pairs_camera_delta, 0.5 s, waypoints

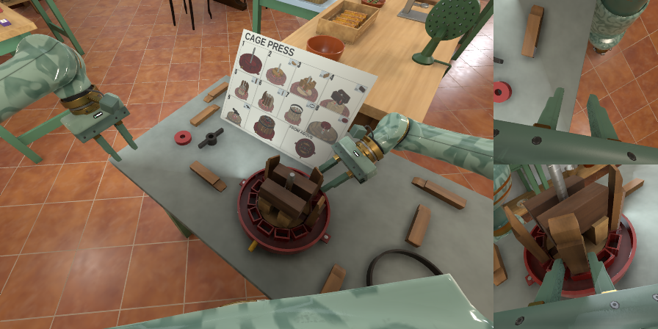R 193 44 585, -77 58 26, -38 -75 54, 35. L -295 -34 538, 21 69 69, -62 64 -45, 35. Base. Camera 592, 0 -58 -82

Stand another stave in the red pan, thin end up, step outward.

R: position x=+30 y=+21 z=-39 rotation rx=+0.0 ry=-2.7 rz=-4.8 | L: position x=+1 y=+1 z=+1 | base forward=+0 left=+0 turn_left=+0.0
